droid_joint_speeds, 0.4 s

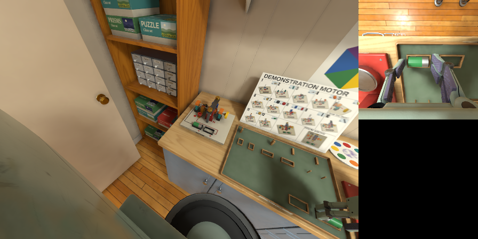R joints 104 90 -84 105 91 -96 1, 528 -389 40, 0 0 -100, 0 100 0, 63. Torso joints 610. Base. Camera 225 42 561, 59 36 -72, 52 -85 0

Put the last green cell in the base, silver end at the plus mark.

[0.00, 0.00, 0.00, 0.00, 0.00, 0.00, 0.00, 0.70, 0.000, 0.000, 0.000, 0.000]
